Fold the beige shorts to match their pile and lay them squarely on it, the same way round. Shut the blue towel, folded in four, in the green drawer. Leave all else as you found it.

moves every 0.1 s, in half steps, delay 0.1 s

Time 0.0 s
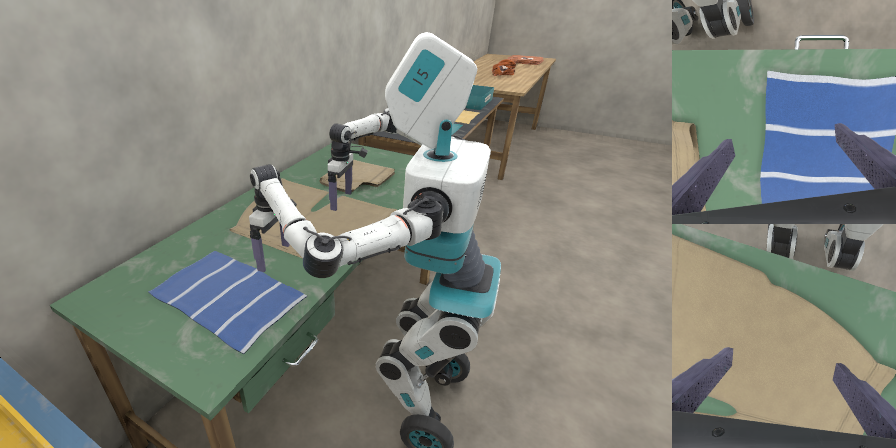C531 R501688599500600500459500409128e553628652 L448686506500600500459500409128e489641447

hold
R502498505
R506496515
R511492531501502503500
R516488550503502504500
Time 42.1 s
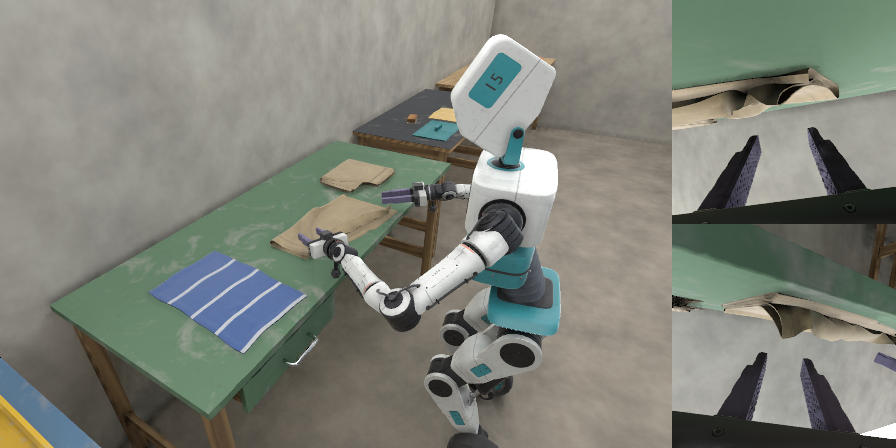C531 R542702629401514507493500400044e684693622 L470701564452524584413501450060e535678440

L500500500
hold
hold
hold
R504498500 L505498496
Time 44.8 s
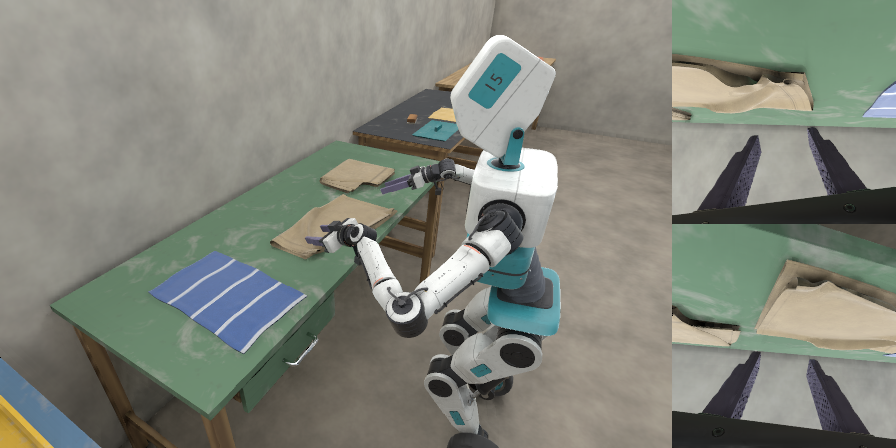C531 R544694637416546529464491407060e669693632 L477692548442543569433522429060e537672430

R494494519486526476500 L498488478502476476500
R498494517485524478500 L498488478502476476500
R503494511484524484500 L498488478502476476500
R507492508482526488500e440480513 L498488478502476476500
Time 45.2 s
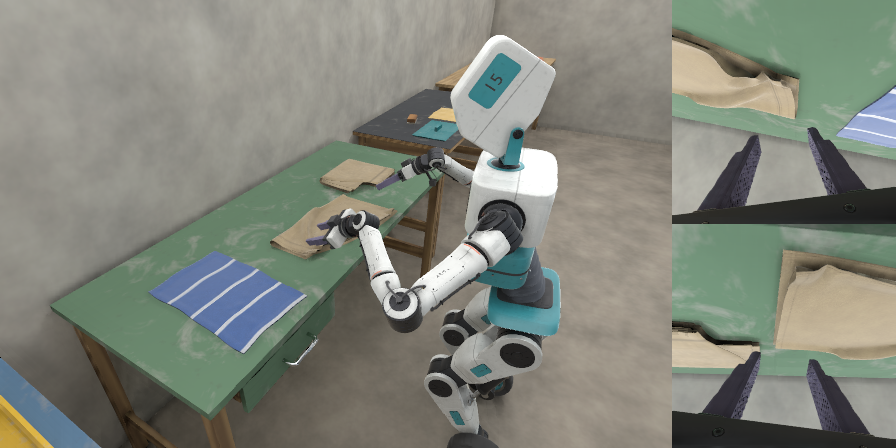C531 R543693641431562538445489417060e648693636 L477689543439554558453534419060e535671432

R506492506481528494500e456466522 L501490478502476476500
R508492507479528497500e470462525 L501492478502476476500
R509492505478528499500e476464523 L498492478502476476500
R510490503478528499500e479462523 L500492479502476476500
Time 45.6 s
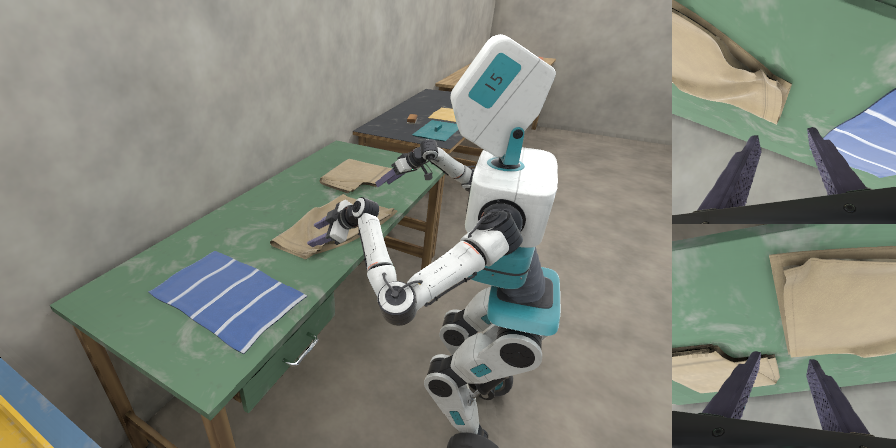C531 R544691643443572541428481433060e638687640 L477686538440564548476543413060e532669436

R511490501478528499500e481462519 L500492479501476478500
R510490503478528499500e483464518 L502494480501476478500
R508490502478528499500e487462520 L503496479502476476500
R512492500478528499500e490464518 L503494479502476476500
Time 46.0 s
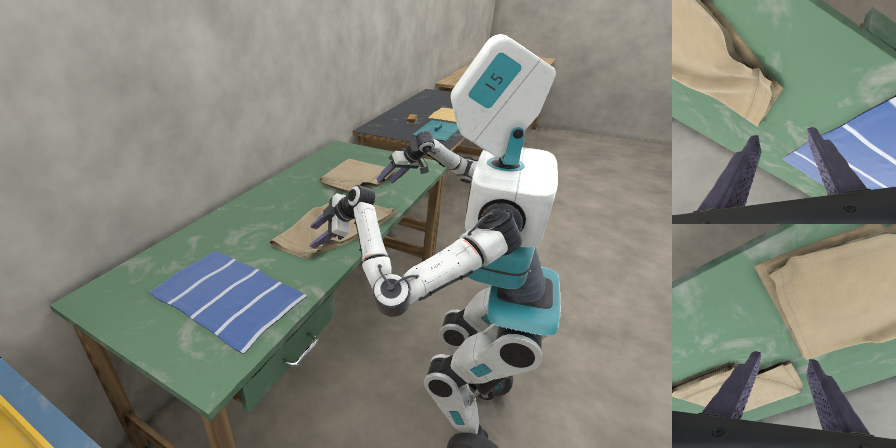C531 R546689643452578540416472452060e633679644 L477685534444573539497546411060e529667441

R512490500477528501500e494466515 L502496480502476476500
R512492500477528501500e497464514 L502498480502476476500
R510492499478526499500e497464514 L503498481503474479500
R510492499478526499500e500464513 L502498480503474481500
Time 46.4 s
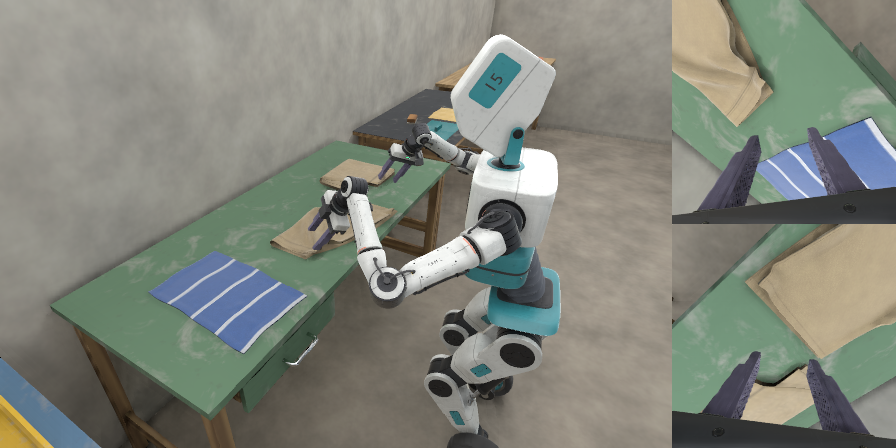C531 R549687643461585535408466481060e631671648 L477684528453583530526545415060e527664445

R511492497478528499500e504466514 L501500482506472485500
R511492497478528499500e507466513 L501498482507470488500
R511492497478528499500e507462513 L499498481507468488500
R511492497478528499500e511464513 L499498481507468490500e497488496
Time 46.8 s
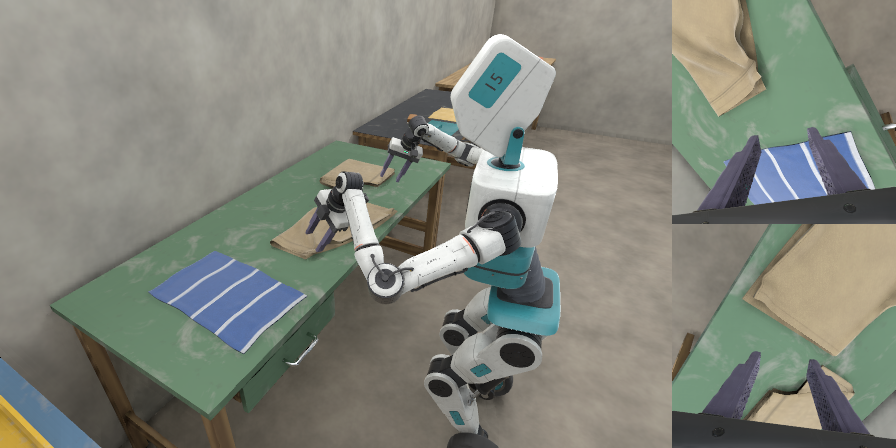C531 R551685643468591527407465507060e631663651 L478684524458588524549544425060e526663447

R509494496478528502500e513468509 L501500482507470490500e497480489
R511494497479528500500e514468508 L501498482507470490500e497478489
R511494497484530500500e510468507 L501500482506468489500e498480492
R510494499489532499500e506468506 L499498481506468489500e497486496
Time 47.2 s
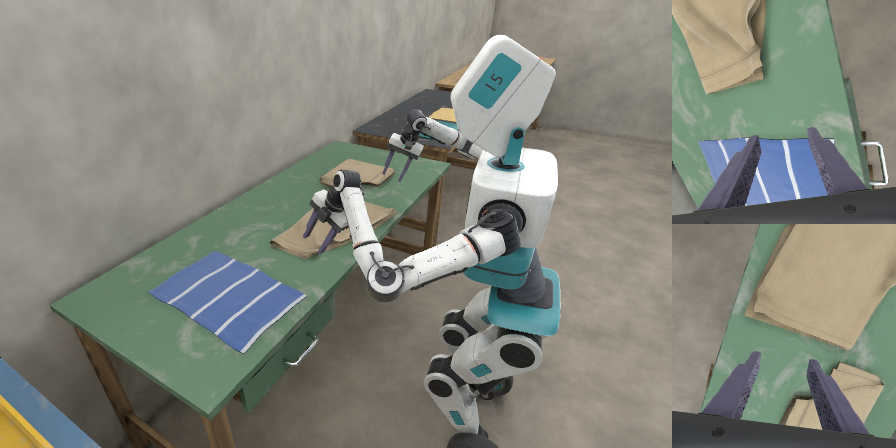C531 R553684642473594519410468530060e634655653 L478684521460590519567543440060e526660446

R510496499492534498500e503468504 L501498482508468489500e498486495
R512494500492536498500e503468504 L500500484508468489500e499480490
R513494498492534498500e504468502 L501500485507470490500e499478490
R511496497492534498500e504472502 L502498483507470490500e500478487
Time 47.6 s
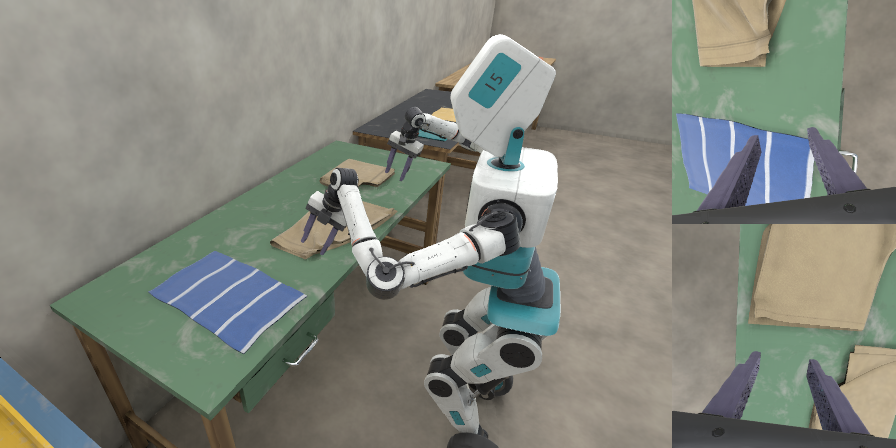C531 R556682642479596518423473558060e634648654 L478683516464592514585539464060e525656444

R513496498491534500500e500482500 L501498482507470490500e500484491
R513494498492534498500e500486500 L501500485507470488500e499490497
R513494498492534498500e499482502 L501498485507468488500e500482491
R511496497492534498500e500486500 L500500484507468490500e501482489
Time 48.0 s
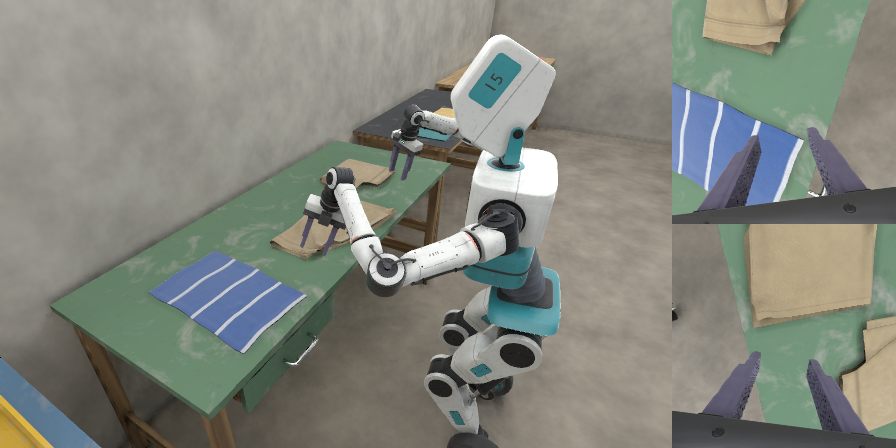C531 R559681641485598516441478578060e635643654 L478683513468594512594533488060e525653443

R514496496492536498500e502482501 L501498485507468490500e501490494
R514496496492536498500e503482499 L501500485508468489500e502486492
R514496496492534498500e504486500 L501500485507470490500
R514498496492534498500e503484499 L501500485507470490500
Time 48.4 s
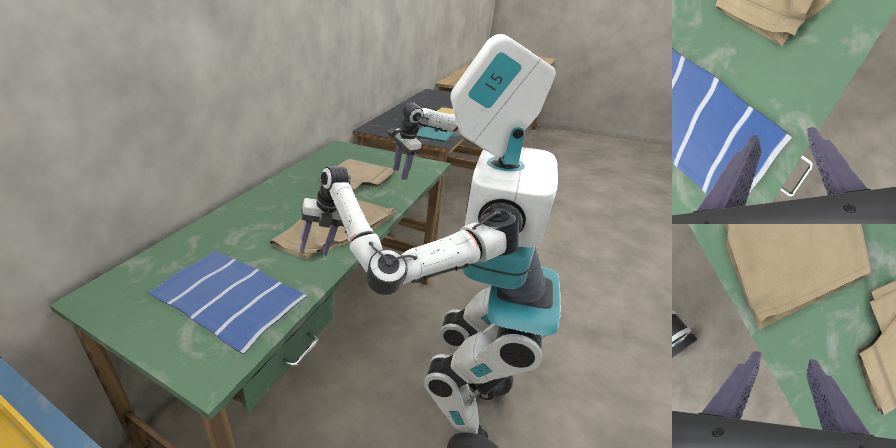C531 R562680640491599514465484592060e635639654 L478683509474596510596525514060e525649440

R514496496492534498500e504488500 L500500487507468488500e501490494
R513496493492534498500e504494500 L501500485506468489500e502484492
R513498493492534498500 L502498488507470490500e503488490
R513498493492534498500 L502500488507470490500
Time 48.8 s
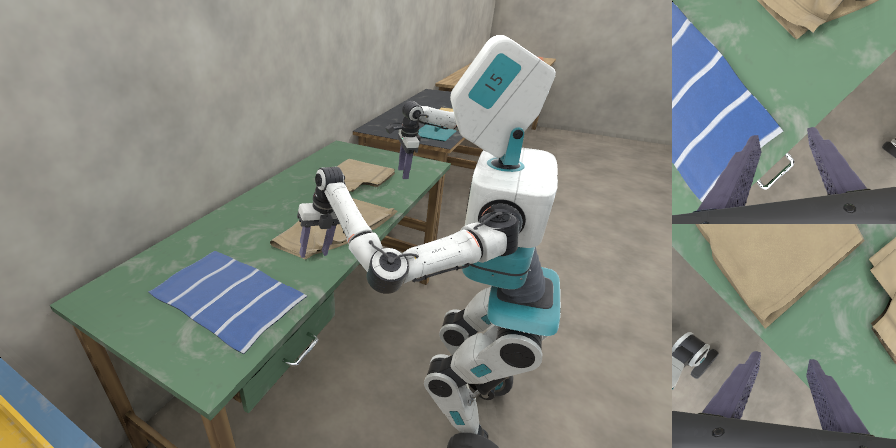C531 R565680639495599509491490599060e636637654 L478683506479597509591516538060e526647439

R515498494492534498500 L500500487507468490500
R515498494492534498500 L500500487508468489500
R513498493492532498500 L502500488506472489500
R510500494494526499500 L503500490505478491500
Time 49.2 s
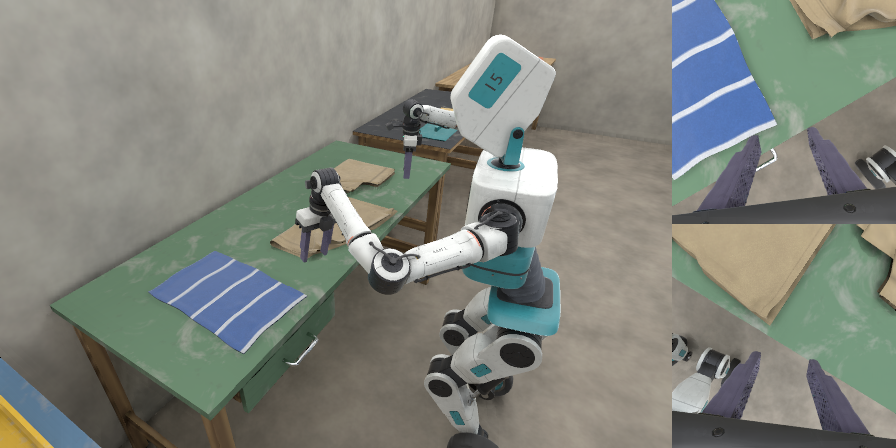C531 R568679638498600504517497598060e637637655 L479683503484598511580506560060e526647437

R506500497496518498500 L501500494503484495500
R504500497498510499500 L500500496502490496500
hold
R500500500500502500500
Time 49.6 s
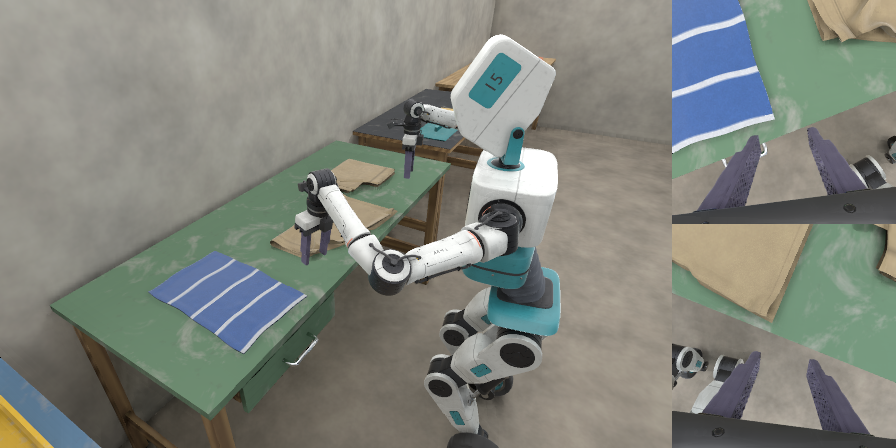C531 R570679637500600501532499595060e638637655 L479683501488599512571500570060e527647437

hold
hold
B500500498
B500500492
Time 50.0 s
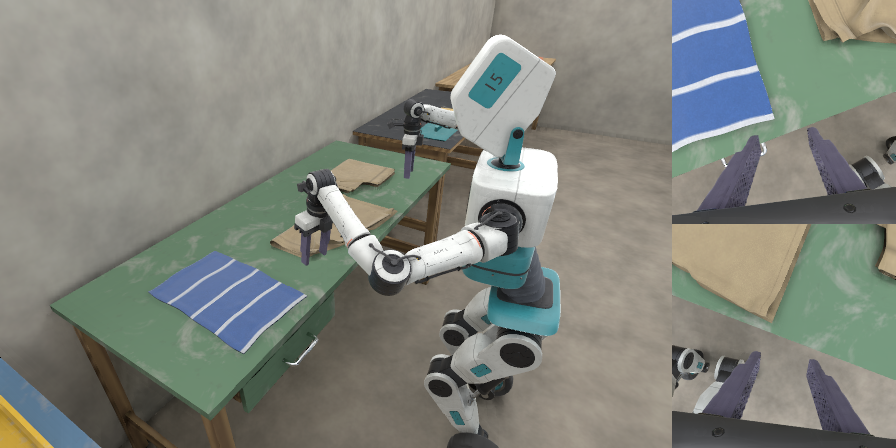C531 R570679637500600501533500594060e638637655 L479683501488599512571500570060e527647437

B500500484
B500500476
R502500501 L499500502 B500500468
B500500461
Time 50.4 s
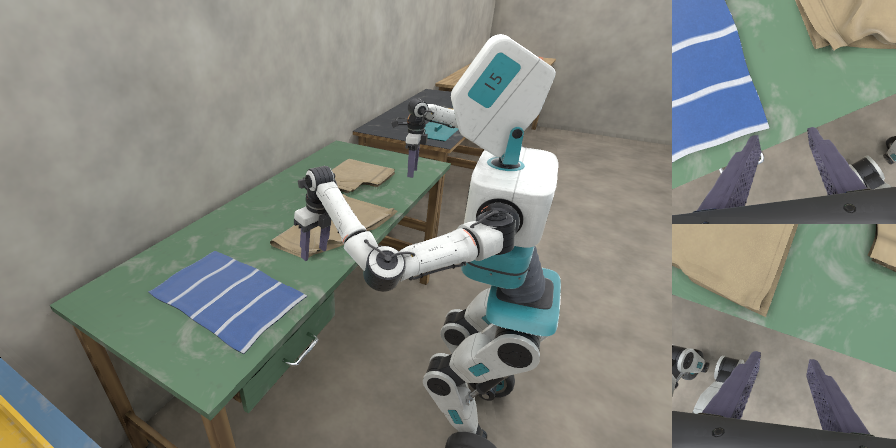C531 R575679640500600501537499593060e644637654 L478683508489599513575500567060e523647442

R502500501 L501500503 B500500454
B500500447
R502500501 B500500441
B500500435
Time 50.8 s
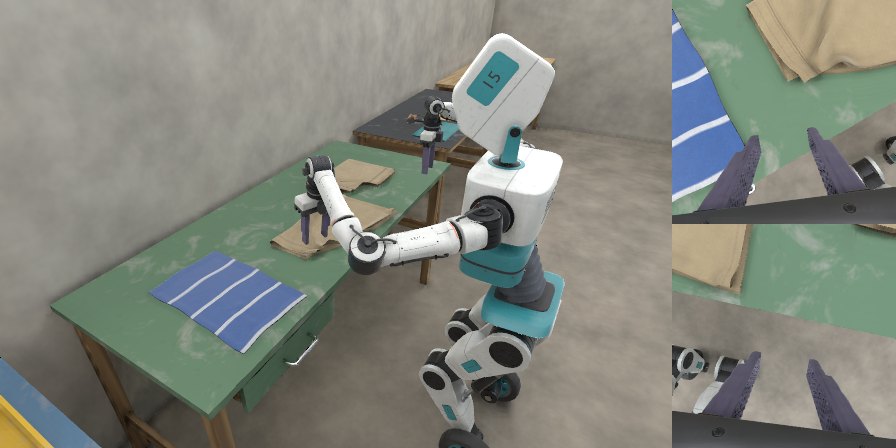C531 R593679647500600501550499587060e664637652 L479683531491599514583500555060e513647459

B500500431
L499500502 B500500427
B500500425
L502498501 B500500422
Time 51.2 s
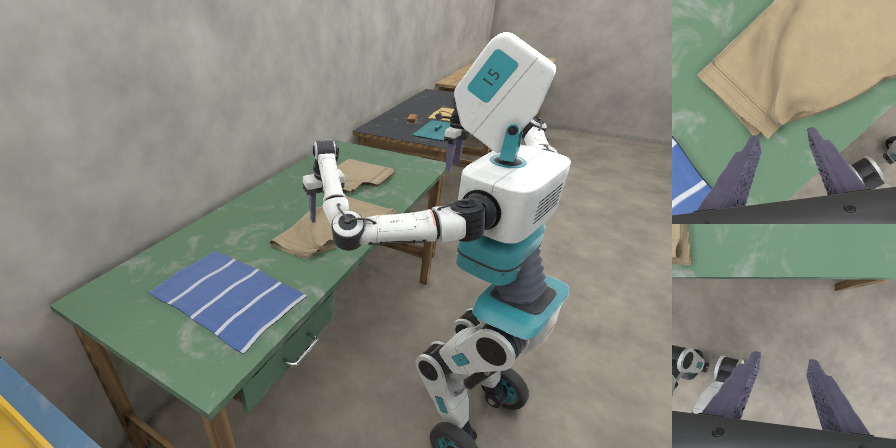C531 R622679653500600501567500574060e692637642 L485683564494599516593500536060e504647486

R501500498 B500500421
B500500420
B500500421
B500500422
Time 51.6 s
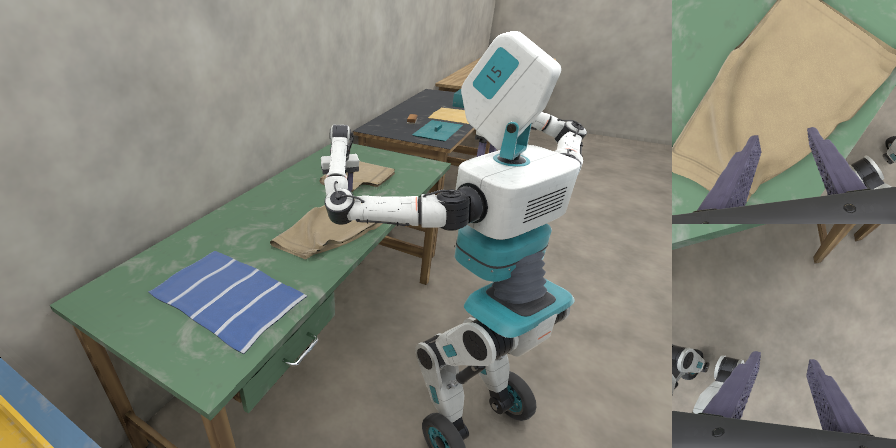C531 R655679651500600501583500555060e721637624 L501683599498599517599500513060e500647519

B500500424
B500500427
B500500431
B500500435
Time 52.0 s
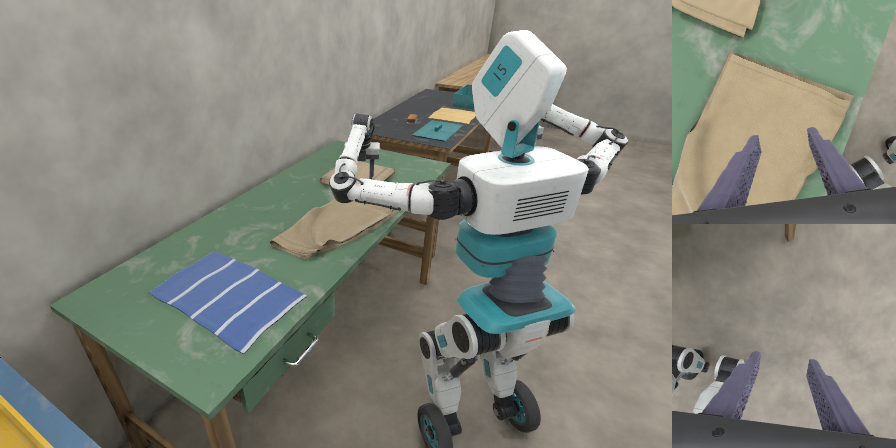C531 R686679642500600501594500534060e744637600 L524683628502599517599500489060e504647551

B500500440
B500500446
L498500499 B500500453
R499500502 B500500460
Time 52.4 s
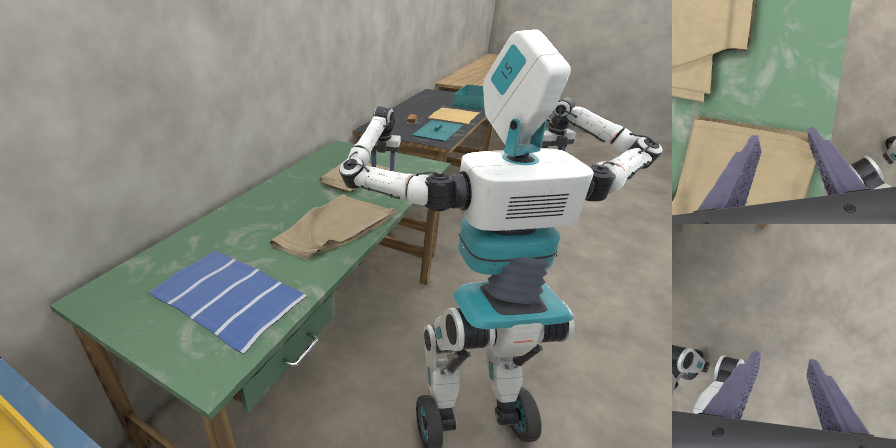C531 R709679630500600501599500516060e757637578 L547683647505599516595500470060e513647575

B500500467
B500500475
L498502499 B500500483
R497500501 L496502498 B500500491
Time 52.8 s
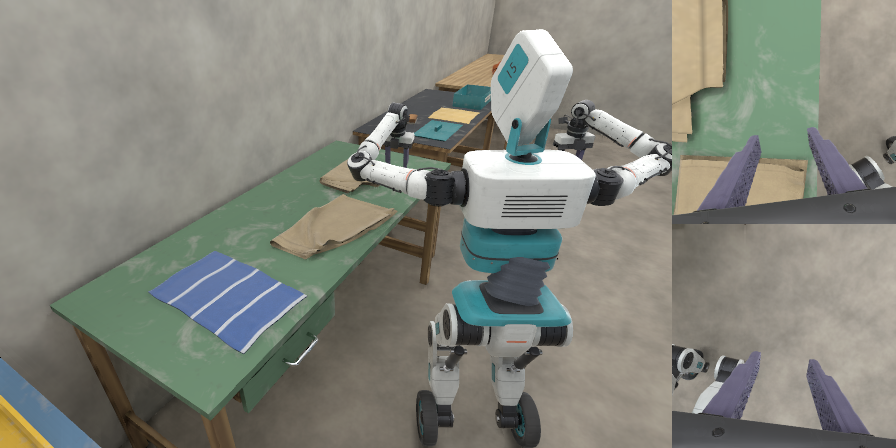C531 R721679622500600501600500505060e763637565 L561683655506599516592500460060e519647587

B503500497
B511500500
L501500503 B523500500
B536500500
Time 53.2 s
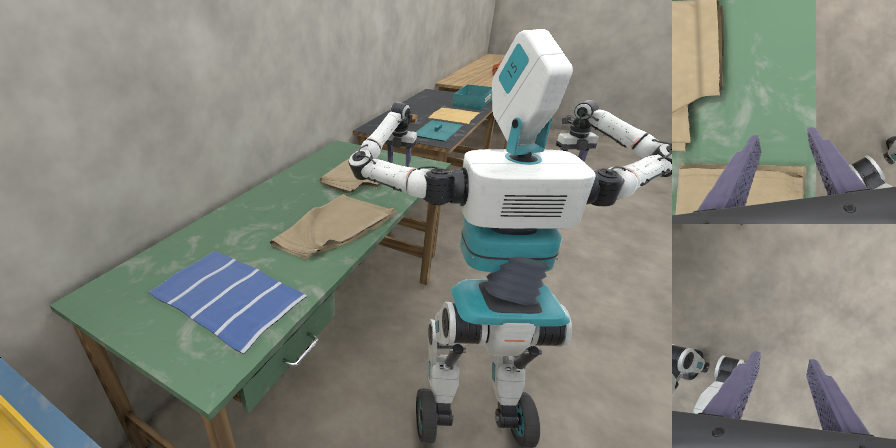C531 R722679621500600501600500503060e763637565 L563683657507599516591500459060e520647590

B546500499
B553500499
B558500499
B562500499
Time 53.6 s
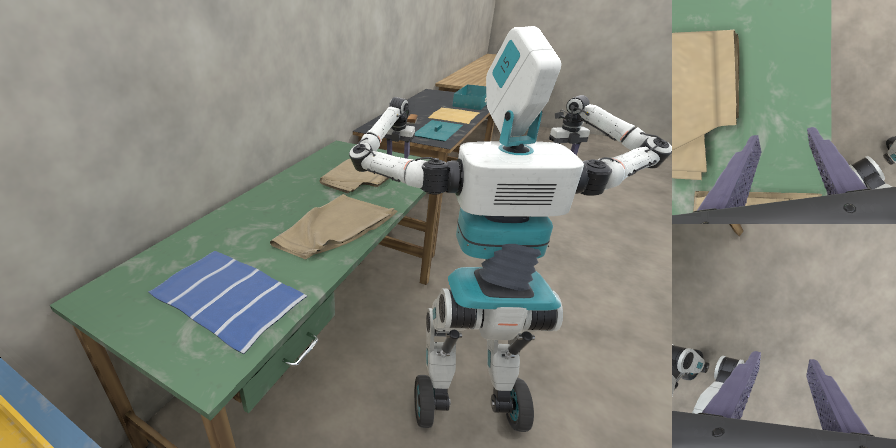C531 R723679641501600501600499503060e765637584 L564683677507599516591500459060e521647610

B563500499
B561500499
B556500499
B549500500
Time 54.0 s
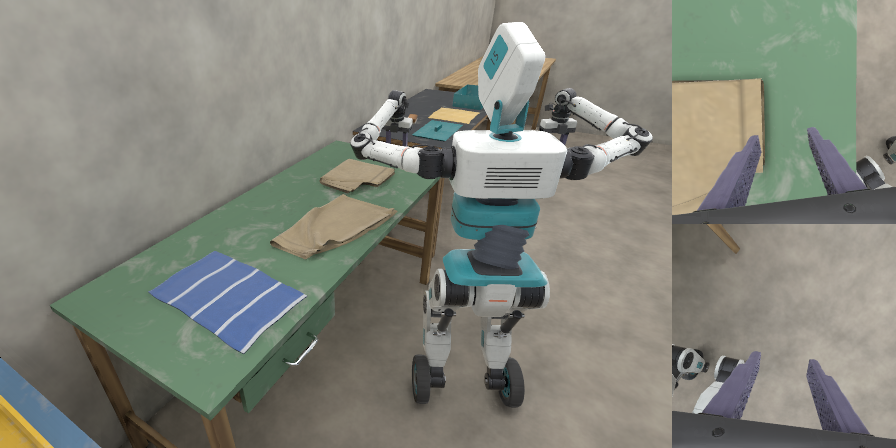C531 R725679669500600500600500503060e766637612 L566683706507599515591500458060e523647638

B540500500
B530500500
B519500499
B508500500
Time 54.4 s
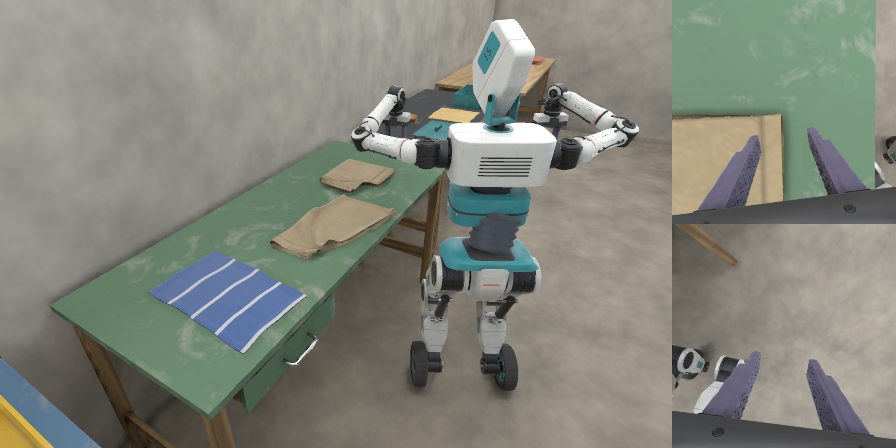C531 R726679688500600500600500503060e767637630 L567683725507599515591500458060e524647657

B501500504
B501500510
B503500517
B505500524
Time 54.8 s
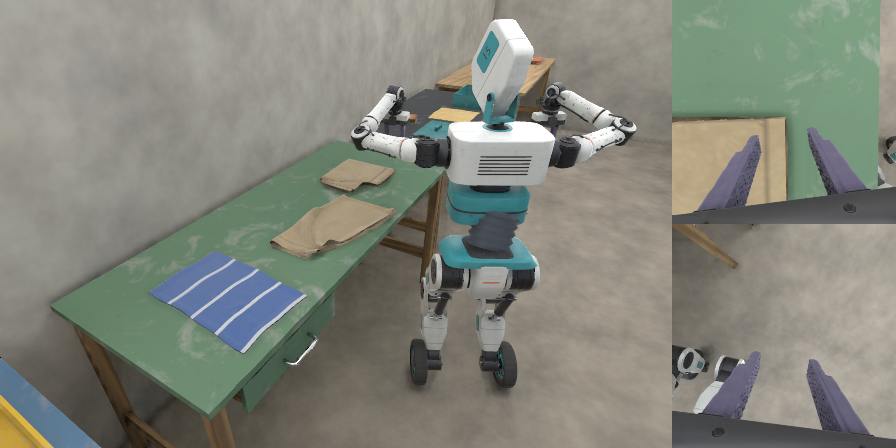C531 R725679691500600501600500504060e767637634 L566682725507599516591500459060e523647658

R499500502 L498502499 B507500530
B508500536
R499500502 B509500543
L498500499 B510501549
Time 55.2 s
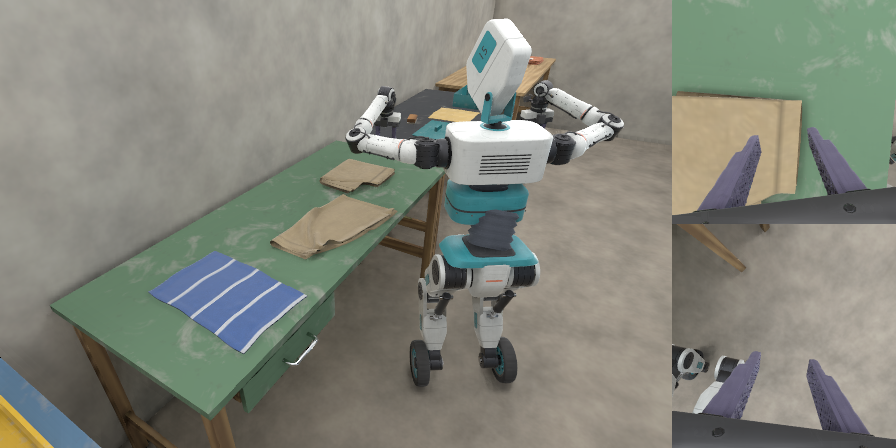C531 R715679702500600501599500513060e762637648 L553683721505599516595500468060e517647650

L498500499500498500500 B511501554
R497500501 B512501559
L500500500 B513500564
B514500568
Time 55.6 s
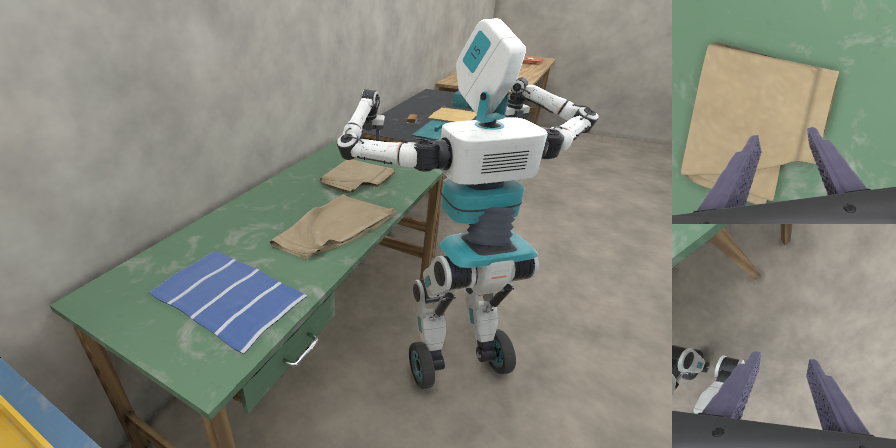C531 R698679716500600500596500527060e750637673 L535683712503599517598500483060e508647633

B515501571
B515501574
L498500499 B515501577
B516501579
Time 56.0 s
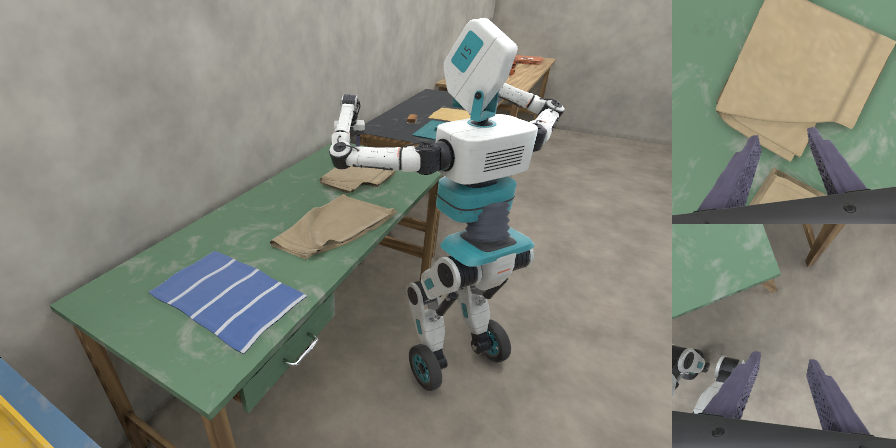C531 R664679734500600500587500550060e728637703 L507683690498599517600500507060e501647610

B517502580
B517502581
B516501582
B516501581
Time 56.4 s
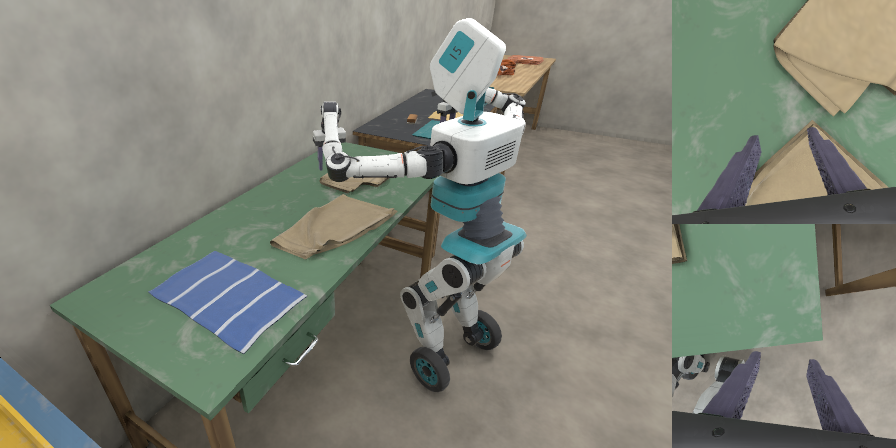C531 R626679743500600500571500570060e695637729 L485683661494599516595500532060e499647583

B516501580
B516501579
B515501576
B515501573
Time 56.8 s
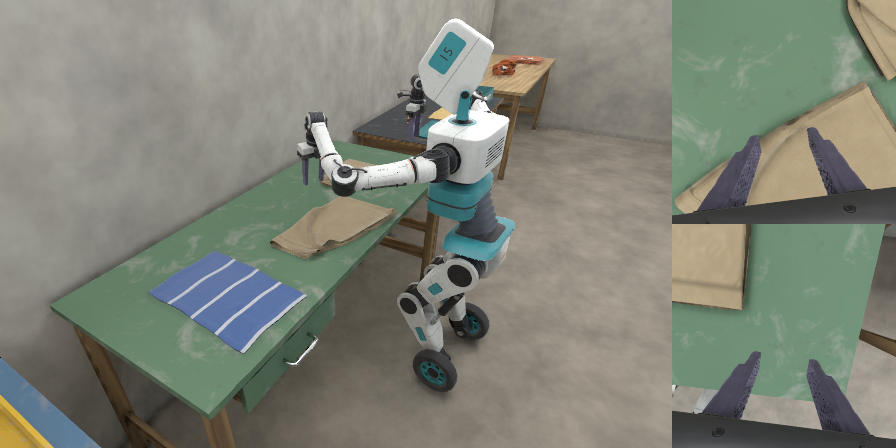C531 R587679743500600500552500586060e658637746 L471683628490599514584500555060e504647555

B514501570
B513501567
B513501563
B512501558
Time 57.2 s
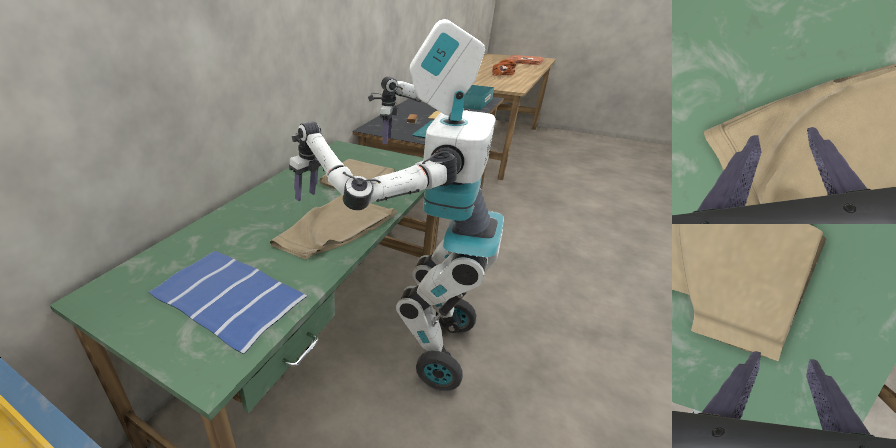C531 R554679734500600501532500595060e622637753 L466683597488599512570500572060e514647533

B511500552
B509500547
R502500501 L501500503 B508500541
B507500535
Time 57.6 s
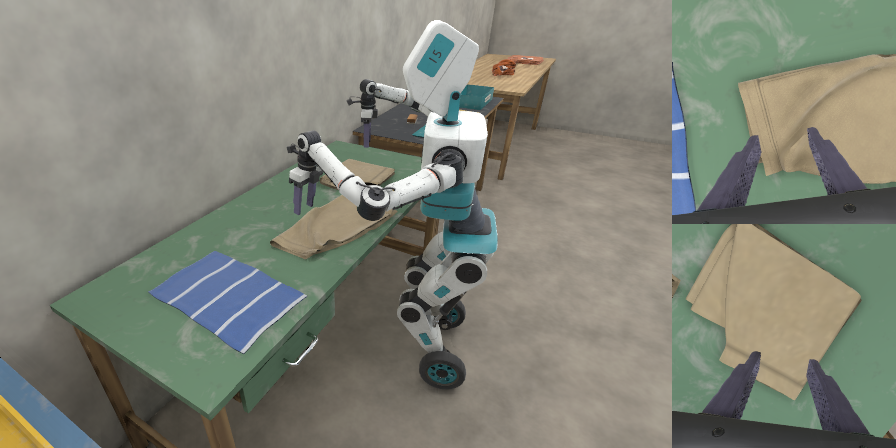C531 R533679724500600501517499599060e594637753 L466683575486599510558500581060e525647518

B506500529
R502500501 B505500522
B503500515
R501500503 L499500502500502500500 B501500508
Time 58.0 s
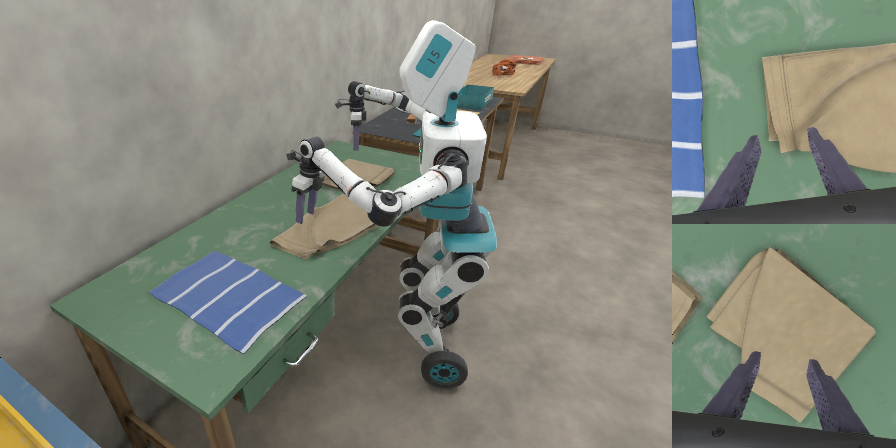C531 R519679715500600501506499600060e580637751 L468683560485599508549500587060e532647511

hold
hold
hold
hold
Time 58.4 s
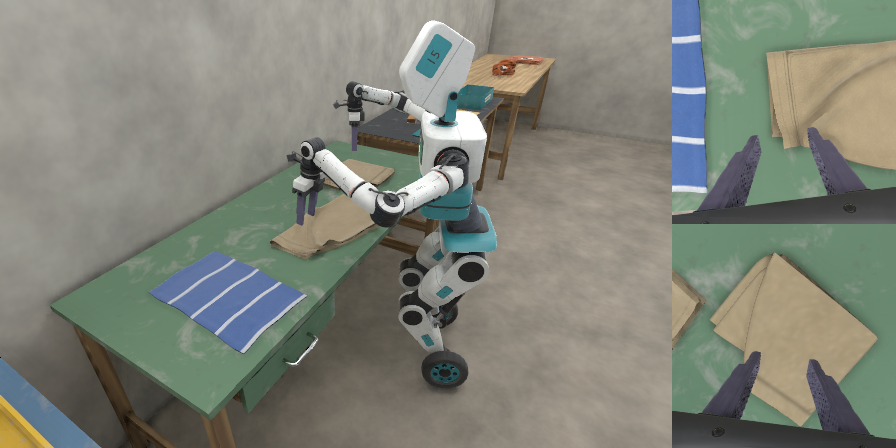C531 R517679714500600501505499600060e578637751 L469683558485599508549500587060e533647510

L496504503500500500494
L493510508
L488520514499502497500
L481528519497502496500
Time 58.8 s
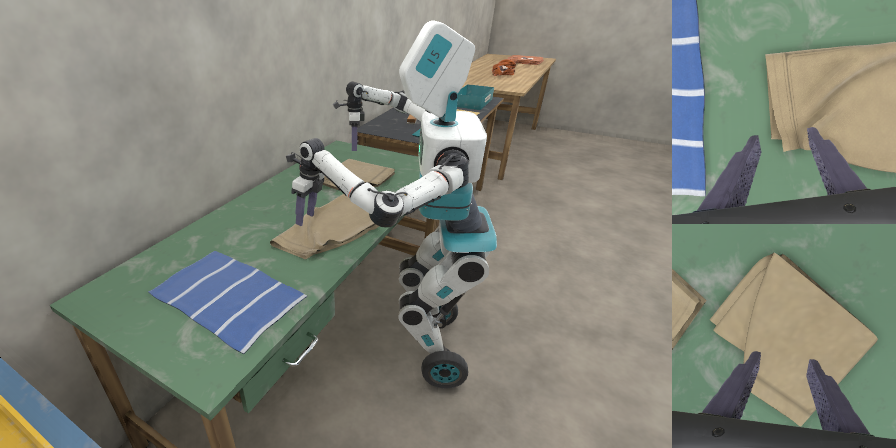C531 R517679714500600501505499600060e578637751 L468684559485599508549500587060e532647511

L476538523497502496500
L478544524499504497500
L479546523498504499500
L480550521496504498500
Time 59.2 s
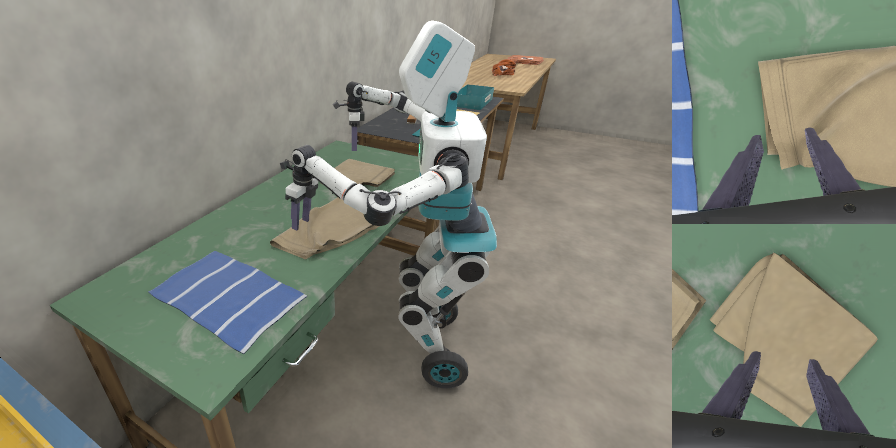C531 R517679714500600501505499600060e578637751 L463693564489599507551500586054e528650517

L483552518497504496500
L486554513497502496500
L490556510497502496500
L493556508
